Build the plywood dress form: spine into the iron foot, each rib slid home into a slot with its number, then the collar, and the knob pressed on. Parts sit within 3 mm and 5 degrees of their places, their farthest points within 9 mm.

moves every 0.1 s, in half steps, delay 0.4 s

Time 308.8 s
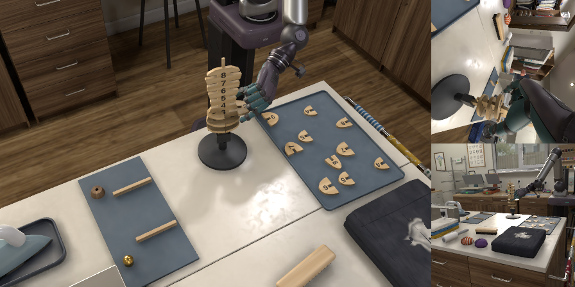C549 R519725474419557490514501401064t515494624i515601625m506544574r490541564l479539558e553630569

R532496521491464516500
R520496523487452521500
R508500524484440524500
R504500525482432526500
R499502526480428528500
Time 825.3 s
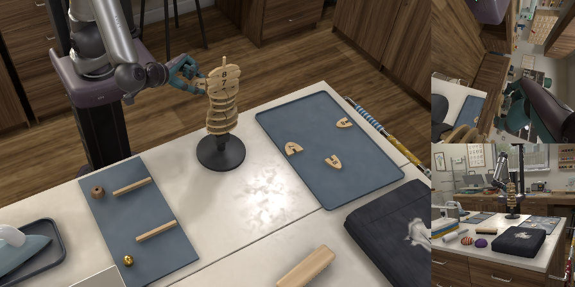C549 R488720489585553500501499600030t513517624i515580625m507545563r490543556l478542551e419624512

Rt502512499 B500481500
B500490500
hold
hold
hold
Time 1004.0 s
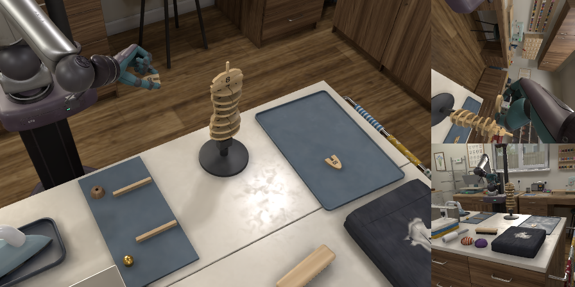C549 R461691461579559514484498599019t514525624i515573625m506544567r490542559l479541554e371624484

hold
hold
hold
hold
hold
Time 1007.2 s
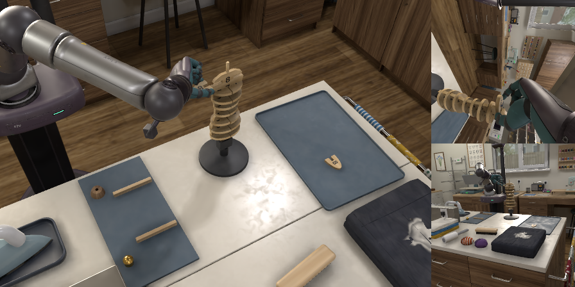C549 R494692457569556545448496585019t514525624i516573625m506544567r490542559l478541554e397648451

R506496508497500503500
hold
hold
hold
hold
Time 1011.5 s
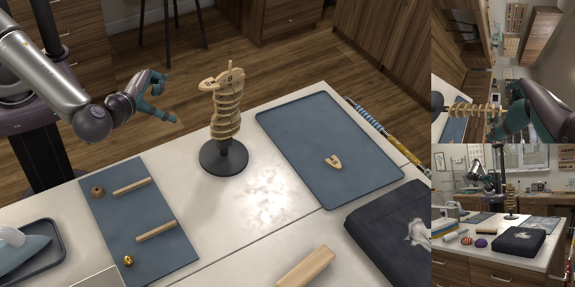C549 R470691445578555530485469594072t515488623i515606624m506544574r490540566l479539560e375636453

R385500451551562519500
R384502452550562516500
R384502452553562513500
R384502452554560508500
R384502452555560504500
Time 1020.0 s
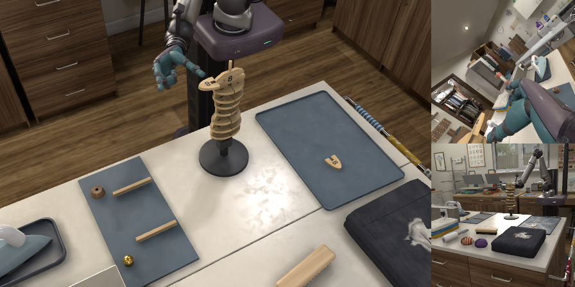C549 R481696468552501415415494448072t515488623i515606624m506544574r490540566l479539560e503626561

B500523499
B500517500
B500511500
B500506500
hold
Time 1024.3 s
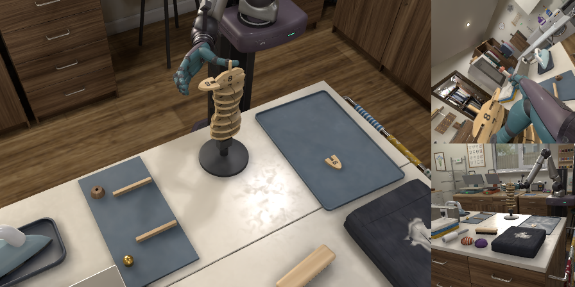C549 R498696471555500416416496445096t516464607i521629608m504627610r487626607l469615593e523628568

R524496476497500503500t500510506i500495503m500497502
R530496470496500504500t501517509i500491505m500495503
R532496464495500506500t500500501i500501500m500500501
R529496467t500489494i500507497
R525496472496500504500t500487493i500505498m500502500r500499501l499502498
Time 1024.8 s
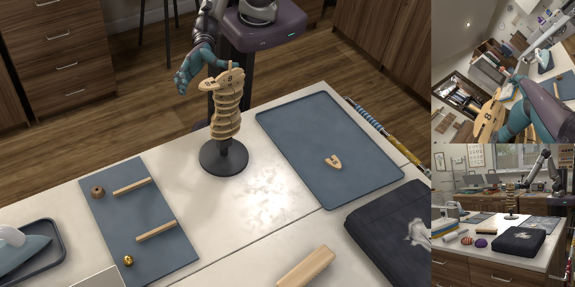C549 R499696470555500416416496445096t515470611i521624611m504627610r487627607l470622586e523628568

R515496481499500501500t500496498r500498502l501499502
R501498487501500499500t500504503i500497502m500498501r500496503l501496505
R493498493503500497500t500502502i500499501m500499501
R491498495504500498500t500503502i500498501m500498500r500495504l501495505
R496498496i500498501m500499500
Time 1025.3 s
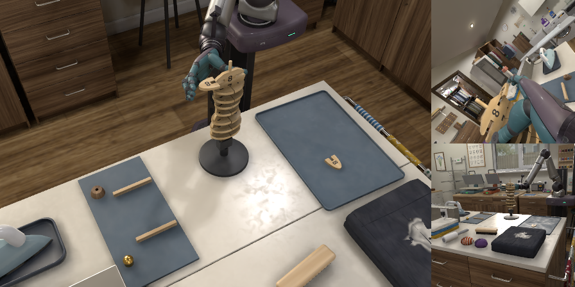C549 R504696464555500416416493446096t515471612i521625611m504626612r487627607l470622586e524629565

Rt500503502m500499501r500497503
Rr500498501l500499501
Ri500499501m500499501r500498501l500499501
Rt500503502i500498502m500498501r500498501l500498502
Rt500498499i500501500m500499501r500504497l500503497
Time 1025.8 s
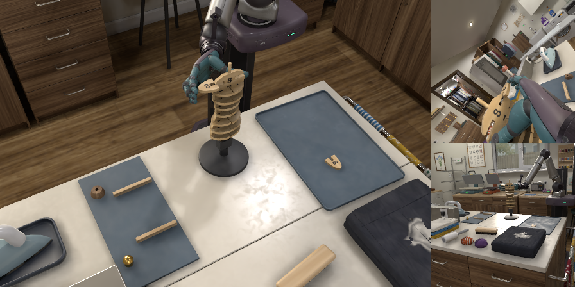C549 R504695461555501416417493445096t515471613i521622613m504624612r488621613l471617592e524629565

hold
Rt500497498i501502499m500501500r500505497l500504496
R501500501t500495496i500505496m500504497r500506496l499504496
R504500498501500501500t500496496i500504496l499504495
R505500497
R505498494503498503500t500500499i500499501m500499501r500498501l500499500
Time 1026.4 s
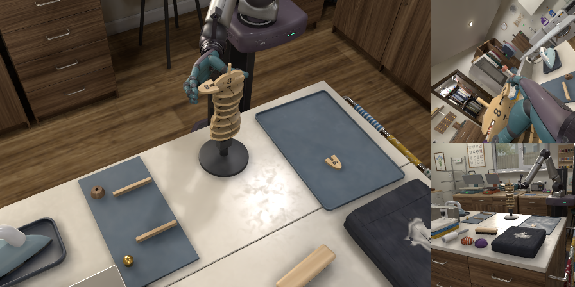C549 R504695461555501416416494445096t515471614i521622614m504623614r488622612l472617592e524629565

R504498496t500504503i500500501m500499500r500495503l500499501
R501498499t500507505i500496502m500498501
R499498504500500500500t500503503i500496503m500497503
Rt500503501i500496502m500499500r500496503l500499501
Rt500502501
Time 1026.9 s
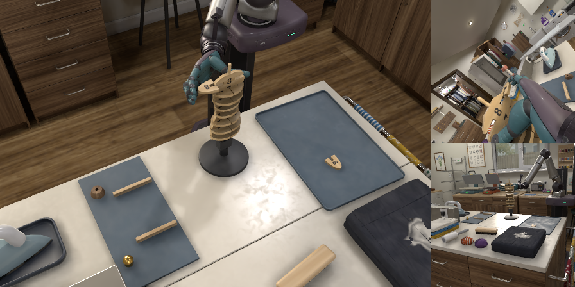C549 R505695461555502416417494445096t515467609i521626610m504626612r488627608l471619590e524629565

Rt500504502i500496502m500499500r500496503l500498502
R502500504t500504503
Rr500499501
Ri500497502
Rt500503502i500496503m500499501
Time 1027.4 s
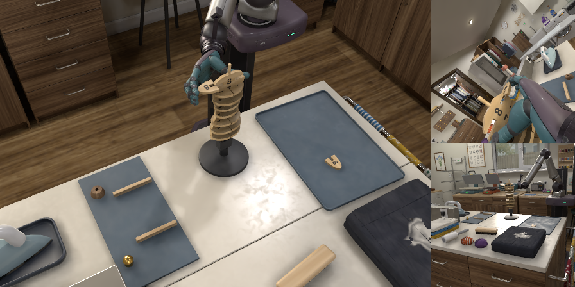C549 R505695460555503417417494445096t515471612i521622613m504624613r488620613l472616593e524629565

Rt500505503i500494504m500498502r500499501l500499501
Rt500506503i500492504m500497502r500498502l500498502
Rt500508504i500492504m500496502r500497502l500497502
Rt500510504i500491504m500497502
Rt501511505i499491505m500497502
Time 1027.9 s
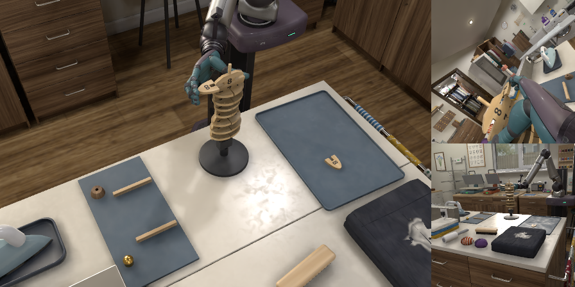C549 R505696461555503417417494445096t515474615i521622614m504622614r488618615l472615594e524629565

R499498501t501512505i499489505r500499501
R497498503t500499500i500497502m500502500r500504497l500504497
hold
Rt501500500m500501501r500502498l500502499
R500498503t501504502i500496502m500499500r500496503l500496503
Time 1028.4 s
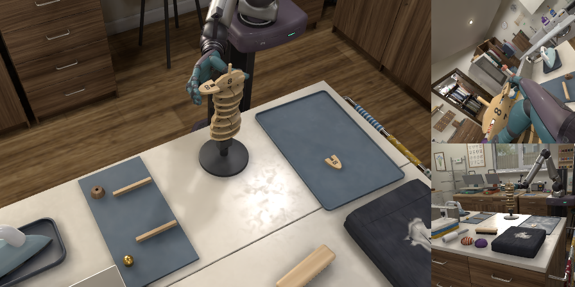C549 R505696461555503417417494445096t515476616i521621615m504617618r488615617l472612597e524629565

Rt501510504i500494503m500497500
R502498504t500516506i500491504m500496501
R503498505t501518506i499490504m500497501
R502498507t501522507i499486505m500496501
Rt502529508i499481507m500495501
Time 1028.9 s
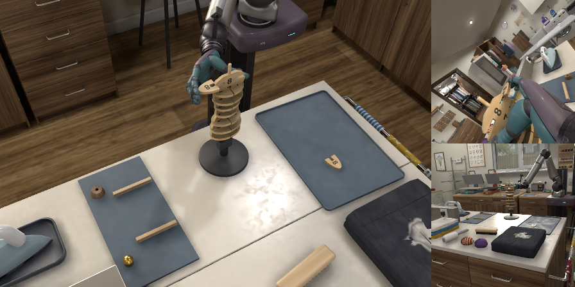C549 R505695461555503417417493445096t515474616i521621615m504618618r488617615l472614595e524629565

R500498503497500500500i500481507
Rt502522505i499482507m500496502r500499500l500502498
Rt501517503m500498501r500498501l500502499
Rt501514503i499487505l499501499
Rt500487495i500501500m500507499r500503498l500504497
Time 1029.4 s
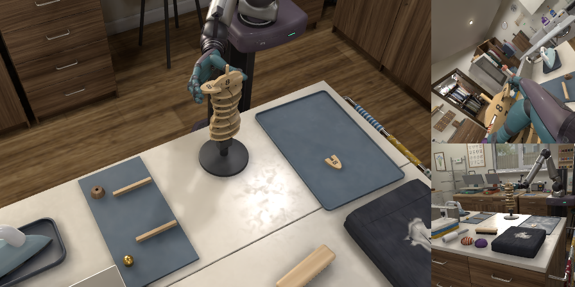C549 R505695462555503417417493445096t514485620i521618616m504612619r488614618l472608600e524628566

Rt501485494i501502500l500504497
R500500500t501486493
Rt500497498
Rt500503501
Ri500499500
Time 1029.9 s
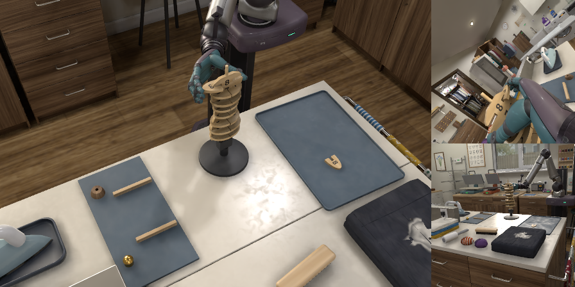C549 R505695462555502417417493445096t515483620i521614619m504613620r488614617l472611598e524629565

Rt500502501
R503498508
R509498516497500503500m500499500r500499501l500499501
R511496521t500503501r500498501
Rt500512504i499495502m500497501r500495503l500496503
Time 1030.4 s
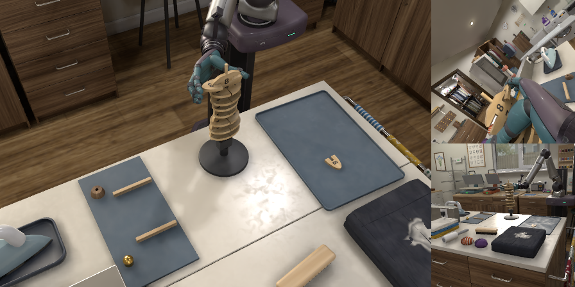C549 R505695462555502417417493445096t516478617i521615618m504615620r488616616l472613596e524629565

Rt500522506i499489504m500494502
Rt500525506i499487505m500493502
Rt500519504
Rt501516503i499486505r500499501l500499501
R500500503t500489496i500498501m500506499r500503498l500503498
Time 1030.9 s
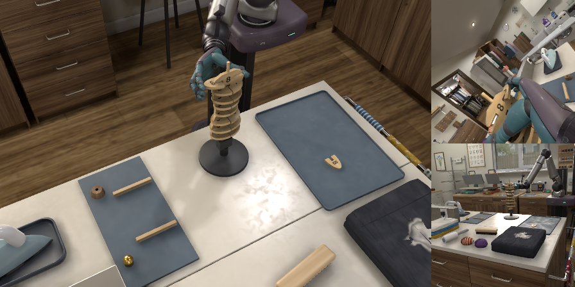C549 R507695464555502417417491445096t515485620i521614619m504613620r488613618l472610598e525628566

R503500505501502499500i500499500m500505500r500501499l500501499
R505502507t500498500i500499501r500498501l500498502
Rt500513504i500494502m500498500
R502500504501500499500t500526506i499487504m500494501
Rt501529504i499484504m500492501
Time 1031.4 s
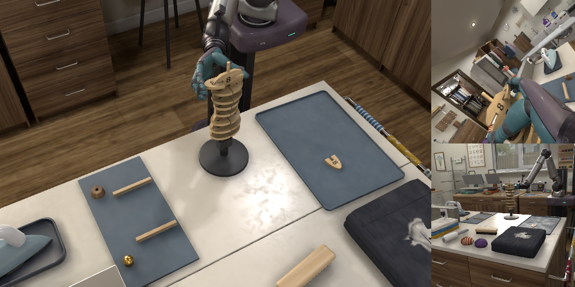C549 R507695464555502417417491445096t515488621i521615619m504609622r488611619l472609599e525628566

Rt501524504i499485505m500495501
Rt501521503i499484506
Rt500518503i499482506
Rt500515503i500483506r500499501l499501500
Rt500489497i500494504m500507500r500502499l500504497
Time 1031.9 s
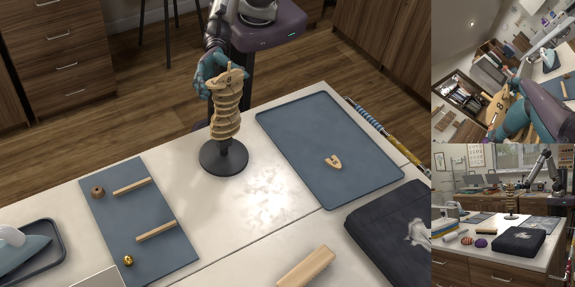C549 R507695465555502416417493445096t515491622i521615618m504606623r488610620l472605602e525628567

Rt501488496i501494504l500504497
Rt501489495i500493503
Rt501495498i500495502
Rt500501501
Rt499504502
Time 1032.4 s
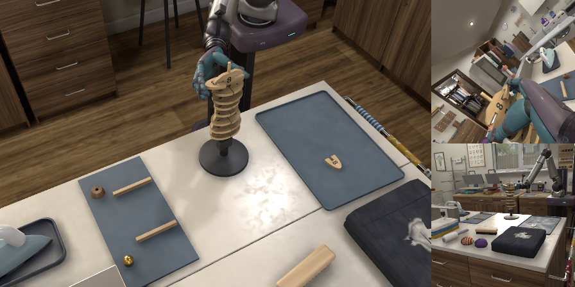C549 R507695465555502416417493445096t515486622i521614620m504609623r488610620l472607600e525628567

R500500500
R497502497503498497500t500503501i499496501m500498501r500499501l500499501
R496502496t500505502r500493502l500493505
R496502496t500516504i499491503m500495501r500493502
Rt500529505i499486504m500493501
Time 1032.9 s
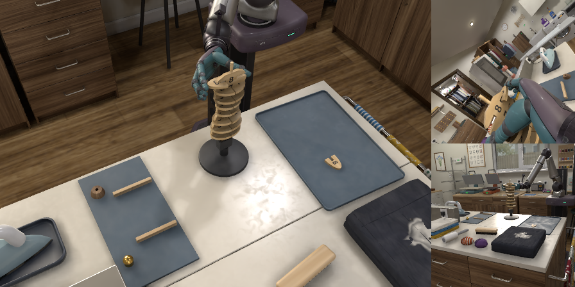C549 R507695465555502416417493445096t515481620i522610622m504612623r488611619l472609599e525628567

Rt500536505i499480505m500491501l500499501
Rt500531503i500478505
Rt499495499i501498501m500504500r500503500l500503498
R500498503500502500500t498491498i502499501
R502498504t498489497i502501500m500503500r499500500l500502499
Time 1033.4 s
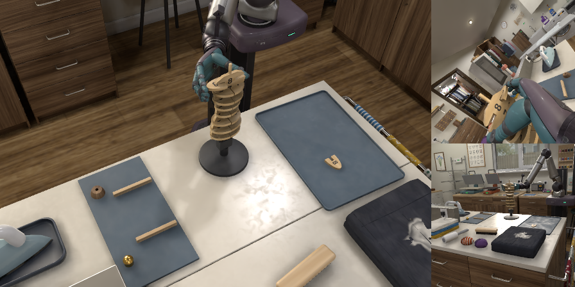C549 R507696464555502417417494445096t516489623i521610622m504605624r488605621l472603603e525628567

Rt499499500i500499500m500498501r500496500l499500500
Rt500513503i499494502m500491501r500493500l500497502
Rt501527504i499488503m500488501
Rt501528502i499486503m500490500
Rt501494499i500499501m500508500r500505500l500503498
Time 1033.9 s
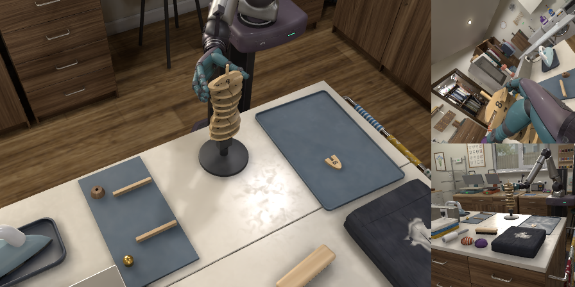C549 R506696464555502416417495445096t515485622i522607623m504606625r487606621l472603603e525628567

Rt501491498i500497501m500510499
Rt501490498i500498501m500509499
Rt500496499m500502500l500501500
Rt500501500l500499501
Rl500500501
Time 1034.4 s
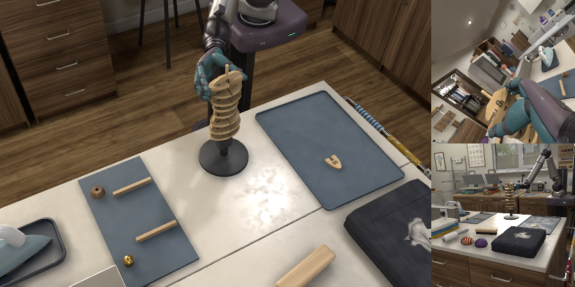C549 R507696464555502416416495445096t515493624i521607624m504601626r488603621l472602604e525628567

Ri500501500m500499500
R502500504
R505498510500502500500t499503502i500498501m500497500r500498500l499500500
R505498512i500498501
Rt500502501l500501500
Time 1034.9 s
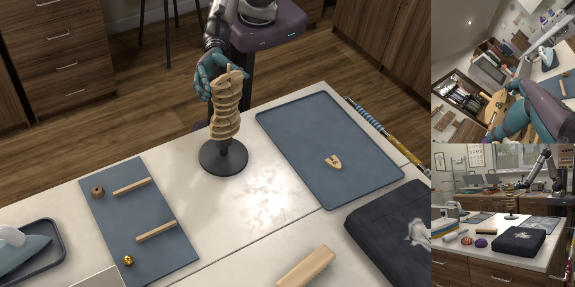C549 R507696464555502416416495445096t515488623i521604625m504606626r488605621l472603603e525628567

hold
Rt501502501
Rr500498500l500502499
Rm500496500r500494500l500496502
Rt500513503i500493502m500497500
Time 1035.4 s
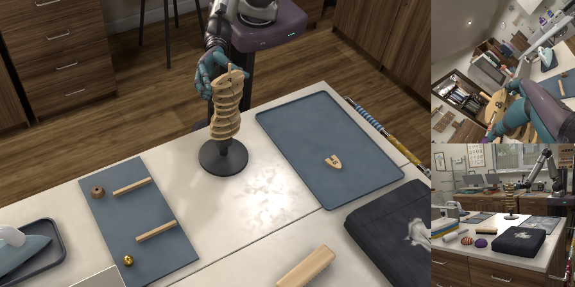C549 R507696465554503416416495446096t515490624i521604625m504603625r488604621l472601604e526627568

Rt500529504i500484504m500494501
Rt501544501i499476504m500491500
Rt502544500i499472504m500491500
Rt502542499i499472504m500489500
R500498500i500471504m500488500r500499500
hold
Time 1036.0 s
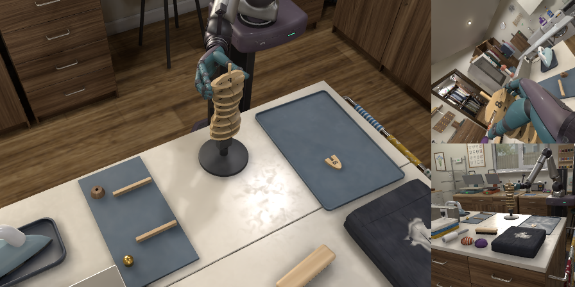C549 R507696466554503416416495446092t515495625i521604625m504599626r488598621l472598605e526627568

R501498501499500501500m501488500
Rt501540498r500494501
hold
hold
R501498499t500529501i500479504m500492500r500498500
R500498500t500508501i500494501m500498500r501500500
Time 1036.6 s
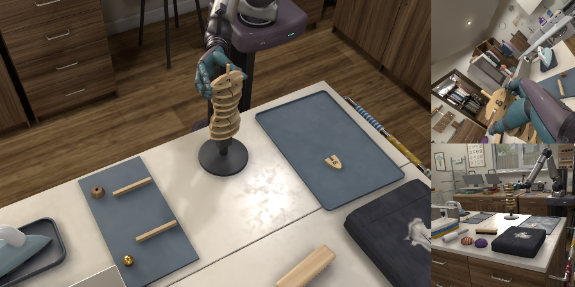C549 R507696466554502416416495446087t515499626i520604625m504599626r487597621l472598605e526627568

R497498506t500499500i500501500m500502500r500502500l500501499
R490498518m500501500r500501500
R477498538t500499500i500502499m500503500r500503500l500503498
R464496559499500501500t500499500i500503499m500503500r500504500l500503498
R460492574496496507500i500502499m500503500l500499501
R465486581494490513500t500496499i501500500m500504500r500507500l500499501
R482480580490482526500t500495499l501499501
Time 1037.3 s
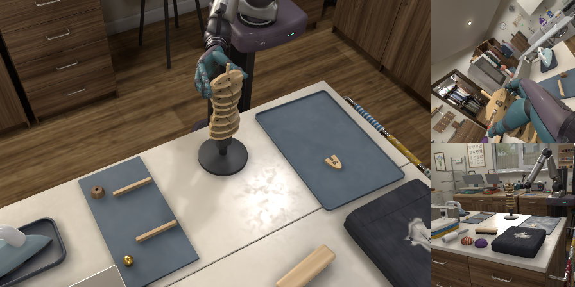C549 R507696466554502416416495446092t515495625i520605624m504600626r487598622l472599605e526627569

R498474577485478538500t500495499l500503499
R519470571481472551500t500496499l500504498
R535468566479470559500
R546468563478468566500l500502499
R554470559478470569500
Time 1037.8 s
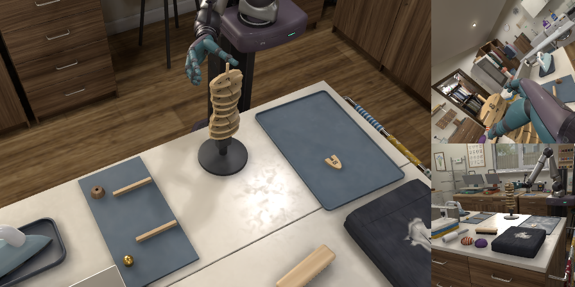C549 R501694479557504418419488443096t515492624i521606624m503605626r487606622l472600605e525626574

R558476558480472570500
R560480553481476569500
R555488549484480563500
R549492541489482554500
R537496531491486540500
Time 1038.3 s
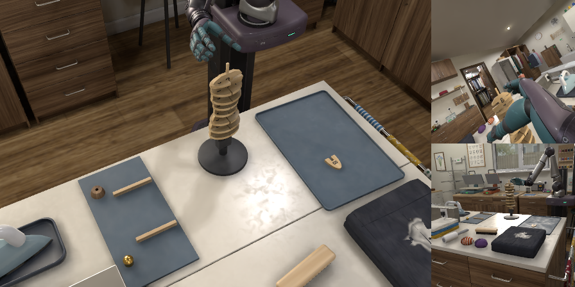C549 R507689492567518428442453433096t515488623i521606624m503606626r487607622l472604602e526624579

R525498520494490527500
R513500512497494516500
hold
hold
hold
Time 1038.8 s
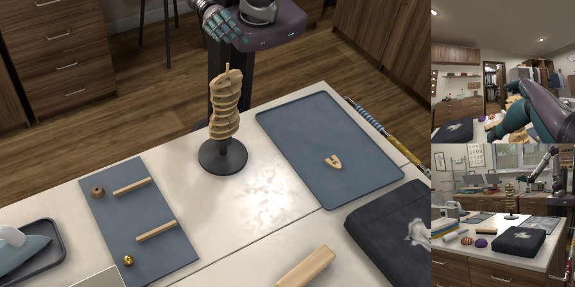C549 R517687501565539435475430434096t515488623i521606624m503606626r487607622l472604602e532622588

hold
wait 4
R499500499 B498496502
B495487508
B491477513
R493500499 B490475514
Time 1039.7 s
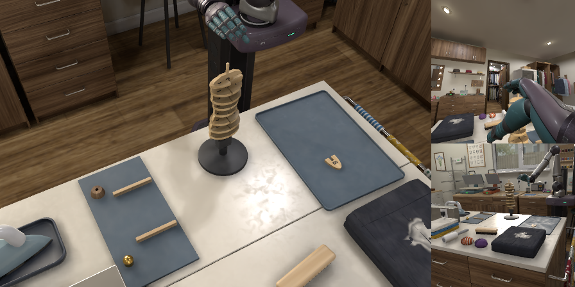C549 R519687502564542436482427434096t515488623i521606624m503606626r487607622l472604602e533622589

B493484509
hold
hold
hold
hold
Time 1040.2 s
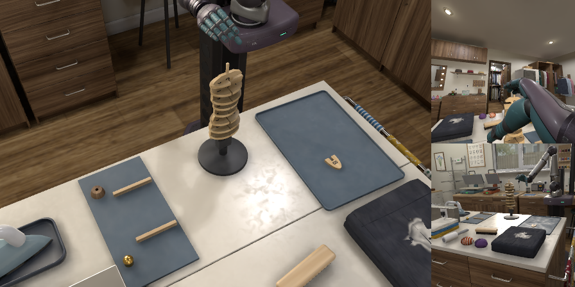C549 R513688501566542438484427433096t515488623i521606624m503606626r487607622l472604602e525622588

hold
hold
hold
hold
R508506497499498504500
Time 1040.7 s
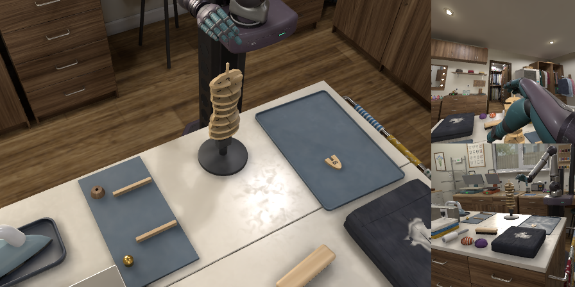C549 R514687501566542438484427433096t515488623i521606624m503606626r487607622l472604602e525622588

R518516492498496511500
R540536482496490523500
R559554473495484536500
R583574462491476549500
R601588453486470560500
R611598449481466566500
R615600447477462571500
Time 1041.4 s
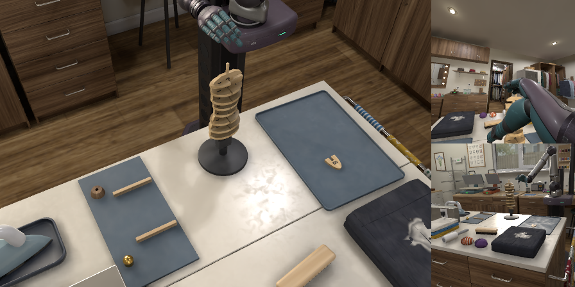C549 R516689500565545439489426434096t515488623i521606624m503606626r487607622l472604602e524622587

R615600447473460569500
R612598450471458568500
R609596450467456564500
R607592453465454563500
R602590452462452560500
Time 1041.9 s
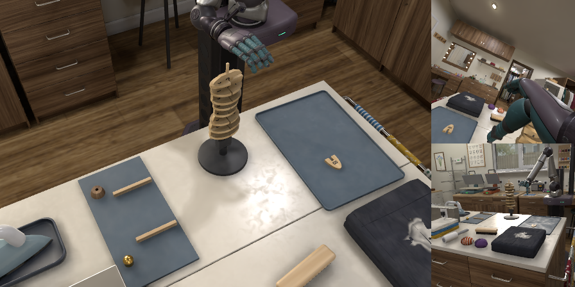C549 R533706491556563445529424442096t515488623i521606624m503606626r487607622l472604602e521624575

R601588453459452557500
R597588455456450555500
R594588455456448552500
R591586455453448549500
R588586456453446546500
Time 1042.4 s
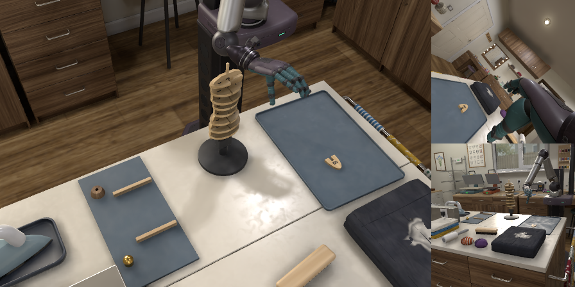C549 R554725481542573445573437472096t515488623i521606624m503606626r487607622l472604602e523630559

R584588457453446544500
R580590459453446541500
R572588462456450534500
R561582468462456528500
R543568479473468518500
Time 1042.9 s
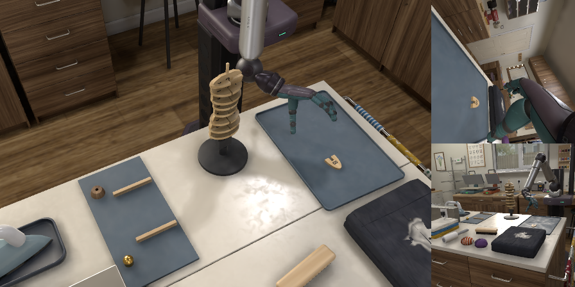C549 R572742471537569438592465516096t515488623i521606624m503606626r487607622l472604602e529640543

R526552489481480512500
R512532495
hold
R500506500499498501500
hold
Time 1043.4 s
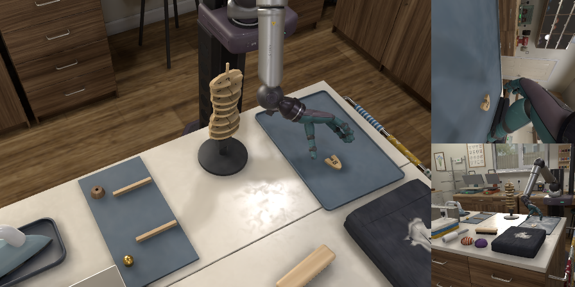C549 R585758464543560433586495550096t515488623i521606624m503606626r487607622l472604602e537652530

hold
hold
hold
hold
R500498503
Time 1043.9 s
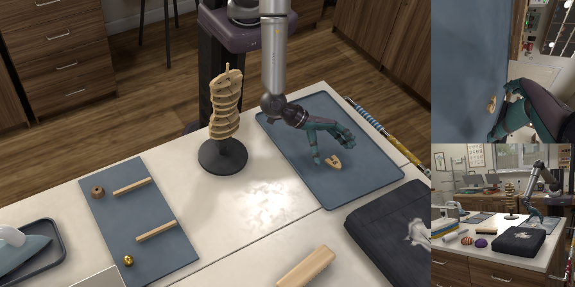C549 R587762463544559432584500554096t515488623i521606624m503606626r487607622l472604602e538655528

R500496503
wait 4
Rm501500500
Ri498500500m500483499r500492501l500499501
Ri496500500m501455485r500462496l502480507
Ri495499500m502444461r502438471l505448498
Rm502461454r503448450l507439471
Rm502485467r502476452l505461452
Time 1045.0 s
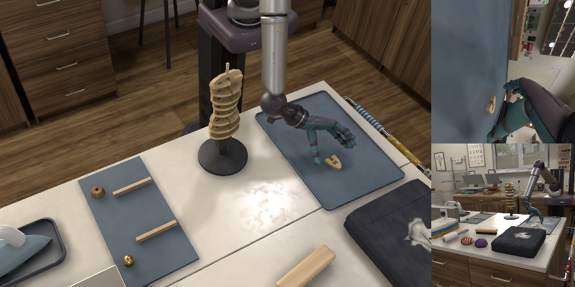C549 R587762463544559432584500554096t515488623i521606624m504606626r487607622l472604602e539655528

Rl502488465
Rm500499495r500500492l500501484
Rr500500498l500501496
Rl500501497
hold
